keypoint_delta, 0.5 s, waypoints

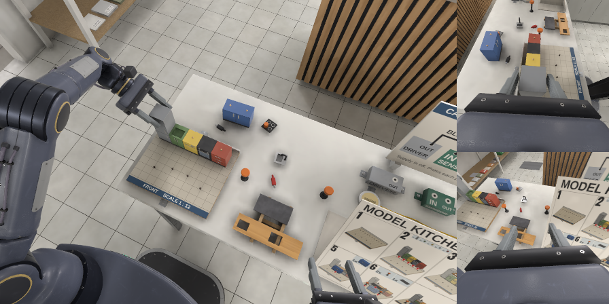R 211 621 30, 5 58 81, 100 0 -7, 66. L -200 721 459, 71 62 -34, -43 0 -90, 59. Base. Camera 1687, 0 91 42, 100 0 0

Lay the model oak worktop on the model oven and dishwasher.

R506539531447518457442517509 L426451480534497536500497548 B500500500
